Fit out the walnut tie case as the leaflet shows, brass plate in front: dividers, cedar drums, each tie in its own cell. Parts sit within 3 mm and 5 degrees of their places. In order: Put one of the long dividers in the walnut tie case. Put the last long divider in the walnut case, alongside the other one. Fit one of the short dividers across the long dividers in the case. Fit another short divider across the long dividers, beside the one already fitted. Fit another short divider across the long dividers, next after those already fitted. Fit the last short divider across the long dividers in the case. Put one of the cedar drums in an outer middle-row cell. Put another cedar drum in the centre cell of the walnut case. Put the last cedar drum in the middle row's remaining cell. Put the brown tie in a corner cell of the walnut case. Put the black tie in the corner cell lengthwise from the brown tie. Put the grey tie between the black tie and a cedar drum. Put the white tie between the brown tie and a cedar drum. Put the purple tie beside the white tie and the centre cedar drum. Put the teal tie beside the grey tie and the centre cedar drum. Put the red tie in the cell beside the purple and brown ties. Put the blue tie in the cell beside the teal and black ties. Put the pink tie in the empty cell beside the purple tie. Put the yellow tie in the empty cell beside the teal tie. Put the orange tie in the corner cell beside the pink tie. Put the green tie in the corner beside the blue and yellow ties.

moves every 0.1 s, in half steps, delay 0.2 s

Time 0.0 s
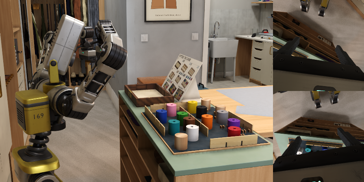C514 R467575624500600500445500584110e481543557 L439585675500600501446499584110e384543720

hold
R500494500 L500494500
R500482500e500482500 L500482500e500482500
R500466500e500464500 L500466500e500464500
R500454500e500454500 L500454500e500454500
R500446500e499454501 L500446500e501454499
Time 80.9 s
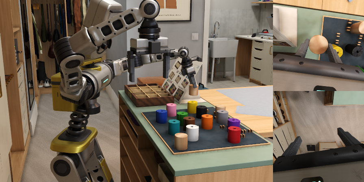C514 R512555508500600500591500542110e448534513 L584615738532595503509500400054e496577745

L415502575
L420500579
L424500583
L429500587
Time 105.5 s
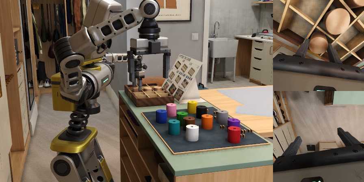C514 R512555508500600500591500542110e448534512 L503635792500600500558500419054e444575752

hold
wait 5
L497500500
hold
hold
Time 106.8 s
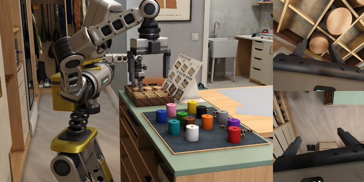C514 R512555508500600500591500542110e448534513 L503633792500600499558500418065e443575752

L531464423
L538482406
L540494400
L542500398e513504503
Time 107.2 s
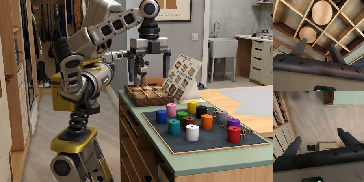C514 R512555508500600500591500542110e448534512 L509625778500600500558500419070e442574751

L542500398e522508506
L543500397
L542500395
L540500397
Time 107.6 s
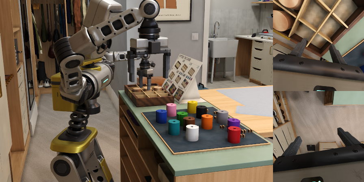C514 R512555508500600500591500542110e448534513 L518625756500600500558500419070e446575752

L542500398
L542502398
L542500398
L540500400
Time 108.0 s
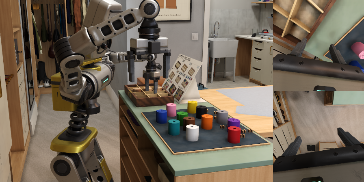C514 R512555508500600500591500542110e448534512 L527625734500600500558500419070e457575754

L542500398
L542500398
L540500397
L542500398500500500500
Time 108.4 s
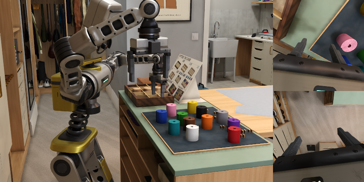C514 R512555508500600500591500542110e448534512 L536625713500600500558500419070e476579753

L542500398e602516462
L542500398e600510453
L542500398
L542500398
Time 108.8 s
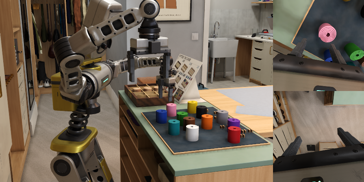C514 R512555508500600500591500542110e448534512 L544625691500600500558500419070e497582744

L542500398
L540500400
L540500400
L542500398
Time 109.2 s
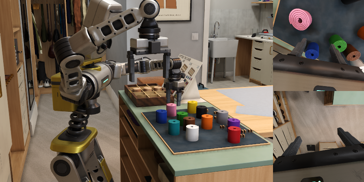C514 R512555508500600500591500542110e448534513 L553625669500600500558500419070e516584729

L542500398
L542500398
L539500404
L531504423
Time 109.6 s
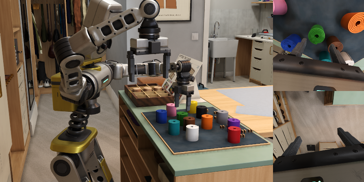C514 R512555508500600500591500542110e448534513 L562625647500600500558500419070e529585710

L521506446
L513504474
hold
hold
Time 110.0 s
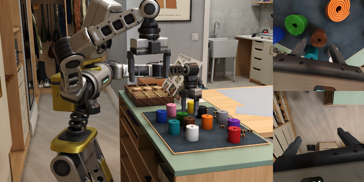C514 R512555508500600500591500542110e448534513 L567626635500600500558500419070e533584698

L500500500
L500504500
L499522501
L498540506500502500497
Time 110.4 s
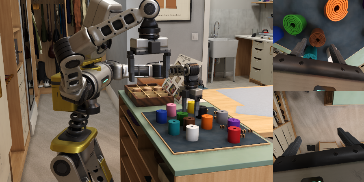C514 R512555508500600500591500542110e448534513 L567626635500600500558500419070e533585698

L497546503
L499540501
L500524500500500500497
hold
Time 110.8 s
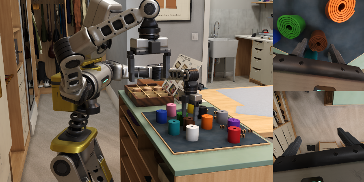C514 R512555508500600500591500542110e448534513 L567635635500600500557500418067e533589699

L500500500500500500497
hold
L500500500500500500497
hold
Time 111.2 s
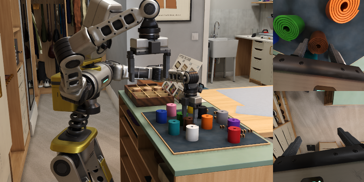C514 R512555508500600500591500542110e448534513 L567636635500600500557500418061e533589699

L500500500500500500497
hold
L500500500500500500497
L500494500
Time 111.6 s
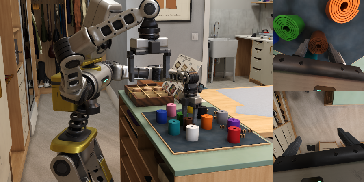C514 R512555508500600500591500542110e448534513 L567636635500600500557500418056e533589699

L500474500500500500497
L500448500
L500420500
Re501500499 L499408507500498500497e501440501
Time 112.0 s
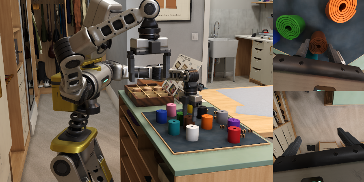C514 R512555508500600500591500542110e448534513 L567630635500600500557500418052e533587699

L493432542500496500500e490442536
L488468580500494500500
L484492603500492503497
L483498607500492503500
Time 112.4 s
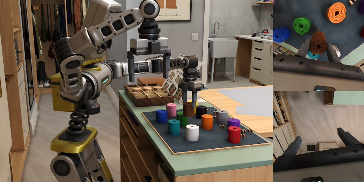C514 R512556508500600500591500542110e448535512 L565616644501600500559499420050e531577706

L483500607500492500500
L484500606500492500500
L483500607500492500500
L483500607501492501497
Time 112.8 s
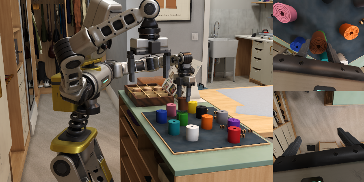C514 R512555508500600500591500542110e448535513 L562616667500600499564499423049e521579724

L484500606501492501500
L484500606500490500500
L483500607500490500500
L483500607501492501500
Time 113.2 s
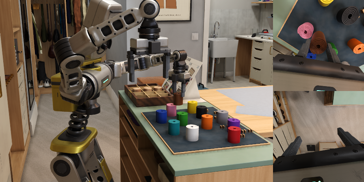C514 R512555508500600500591500542110e448535513 L558616690500600499569499428048e507580738

L484500606501492501500
L484500606500492500500
L484500609500492500500
L484500609500492500500
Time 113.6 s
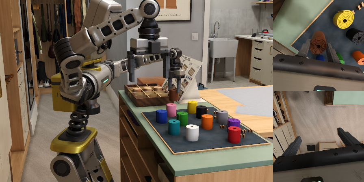C514 R512555508500600500591500542110e448535513 L555616712500600499573500432048e493580747

L484500606501490499500
L484498606501490499500
L484498606501492501500
L484500606501492501500
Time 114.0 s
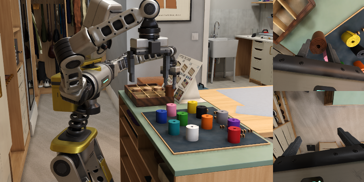C514 R512555508500600500591500542110e448535513 L551616735501600499578499437048e482580751

L485504604500492500500
L485508599501492499500
L489520573503494500500
L493528542501496501500
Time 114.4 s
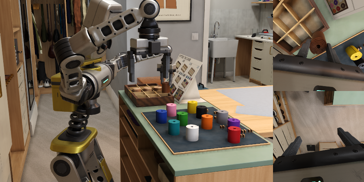C514 R512555508500600500591500542110e448535513 L548617758500600499581500442048e478580752

L498520517
hold
L500500500
hold
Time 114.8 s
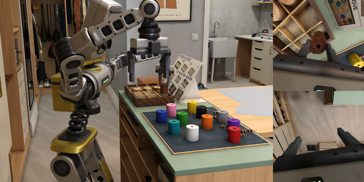C514 R512555508500600500591500542110e448535513 L547621763499600500582500443048e477580752

L500502500
L503518503
L505534507
L505548507
L503554503
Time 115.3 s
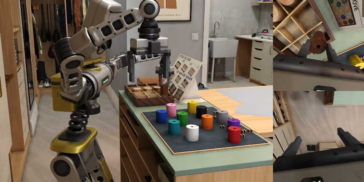C514 R512555508500600500591500542110e448535513 L547625764499600500582501443048e477580752

L500546500
L499530499
L500516500
L500508500501500499519
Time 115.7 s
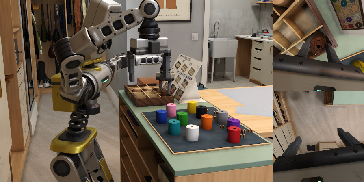C514 R512555508500600500591500542110e448535513 L548634764499600500582500443048e477580752

hold
hold
hold
hold
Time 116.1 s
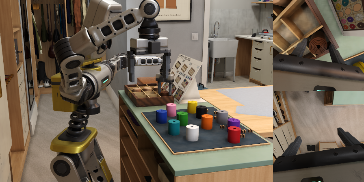C514 R512555508500600500591500542110e448534513 L548635764500600500582500443067e476580752

hold
L500476500
L502454494500500500503
L516450469504504496500
L533462441509508492500
L545480422514510491500
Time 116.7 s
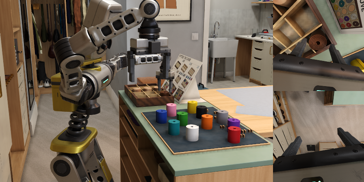C514 R512555508500600500591500542110e448534513 L549628762501600501582500442070e477580752

L548494412515510489500
L549500408515510489500
L551500409513512488500e544502486
L551500409513512488500e551502484
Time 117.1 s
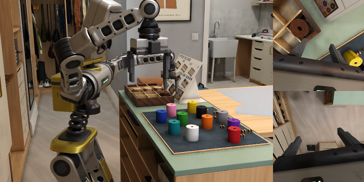C514 R512555508500600500591500542110e448534513 L559625744509599512577500436070e483581751

L551500409515512486500e553502480
L549500408515512486500e559506475
L549498408512512487500e562502469
L551498409512512487500
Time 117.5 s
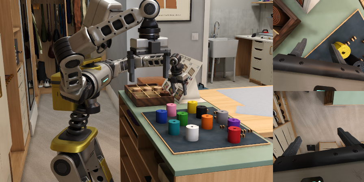C514 R512555508500600500591500542110e448534512 L570625724520596521571500430070e495581746

L551496409513512485500
L549498408513512485500
L551498409513512485500
L551500409512510484500
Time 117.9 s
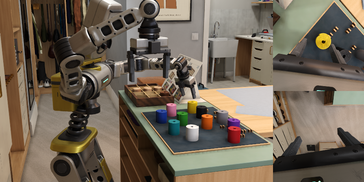C514 R512555508500600500591500542110e448534512 L580624705532590528565500424070e508582737

L547500413510510485500
L538500430508510488500
L527502452505506491500
L513502477
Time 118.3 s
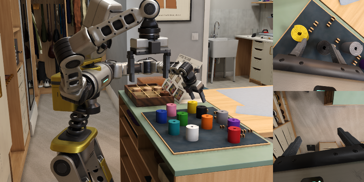C514 R512555508500600500591500542110e448534512 L590624687543584532559500419070e520584725

L504502493501502499500
hold
hold
L499522501
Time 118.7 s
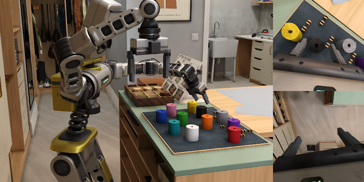C514 R512555508500600500591500542110e448534512 L592624684546583532558500418070e522584722

L499542504500500500497
L499548504
L499538501500500500497
L500522500
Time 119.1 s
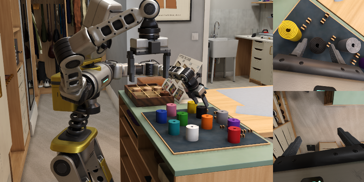C514 R512555508500600500591500542110e448534512 L592631684546583532558500418067e521587723

L500506500500500500497
L500500500
L499500499500500500497
hold
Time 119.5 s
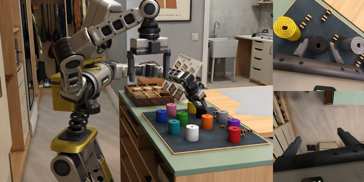C514 R512555508500600500591500542110e448534512 L592634684546583533558500418060e521588723

L500500500500502500497
hold
hold
L500500500500498500497
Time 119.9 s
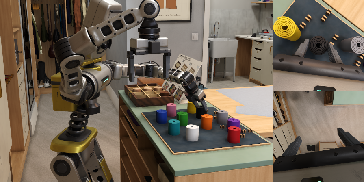C514 R512555508500600500591500542110e448534512 L592634684546583532557500418056e521588723

hold
L500500500500500500500
L500496500500500500497
L500474500
L500446500
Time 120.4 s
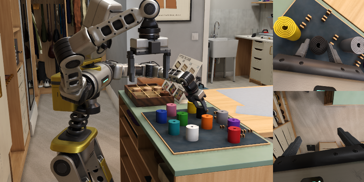C514 R512555508500600500591500542110e448534512 L592634684546583532558500418053e521588723

L496418510499500499497
L489410528500498500500e488460519
L477434560500494500500
L464470589500492500500
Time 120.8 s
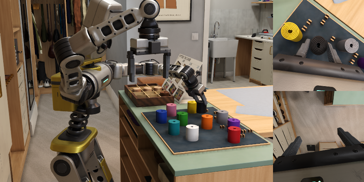C514 R512555508500600500591500542110e448534512 L591621686546583532558499418051e520582725

L458492605500490500497
L460498606500488500500
L458500605500488500500
L458500605500490500500
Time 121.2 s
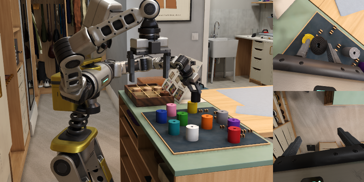C514 R512555508500600500591500542110e448534512 L584615704544583535563500422049e508581738

L457500606501490501500
L458500605500490503500
L458500605500488500500
L458498605500488500500
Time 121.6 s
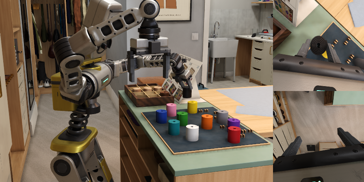C514 R512555508500600500591500542110e448534512 L575615727541583539569500427049e492580747

L457498606500490500500
L457500606500490500500
L458500605500488500500
L458500605500488500500e448502510
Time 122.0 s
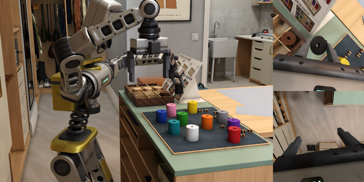C514 R512555508500600500591500542110e448534512 L566615750537583541574500433049e476579752

L458500605500490500500e450506509
L458500605501490499500
L458498605503490500500
L456500605501490501500
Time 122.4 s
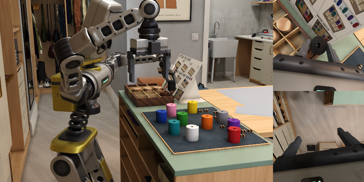C514 R512555508500600500591500542110e448534512 L557615772534583544579499439049e466579754

L457498606500488500500
L458500605500488500500
L458500605500490500500
L457500603501490499500e500506503
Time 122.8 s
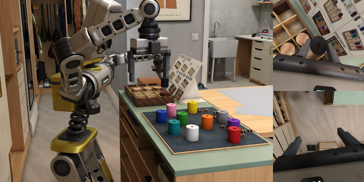C514 R512555508500600500591500542110e448534512 L548615795530583547584500446049e461579754

L457498603501488499500
L460500603500488500500
L460502603501490501500
L462506597503490500500
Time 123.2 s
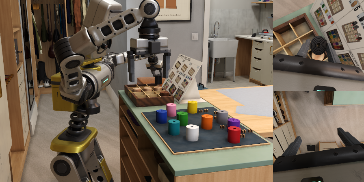C514 R512555508500600500591500542110e448534512 L538615817527583549588500453049e463579754

L473518573
L486528543500496500500
L494520519
hold
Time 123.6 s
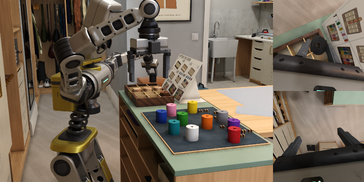C514 R512555508500600500591500542110e448534512 L531618835524583550591500458049e472579753

L500498500503500500500
hold
hold
L503518503
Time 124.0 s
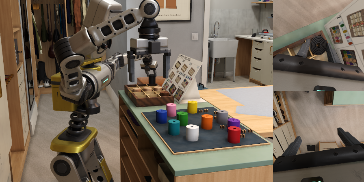C514 R512555508500600500591500542110e448534512 L531620836523583551591500458049e472580753

L504536504
L504550504
L501552501
L500542500
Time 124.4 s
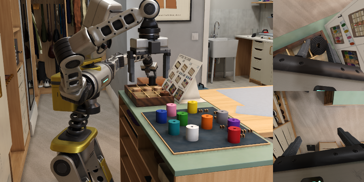C514 R512555508500600500591500542110e448534512 L532625837523583551591500458049e473580753

L500528500
L501516499
L499508499500500500518
hold
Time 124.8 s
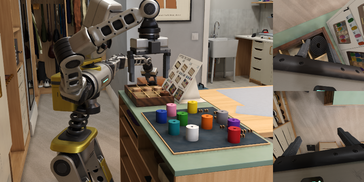C514 R512555508500600500591500542110e448534512 L532633837523583551591500458049e474581753

hold
hold
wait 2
L500474500
L504452493499500501503
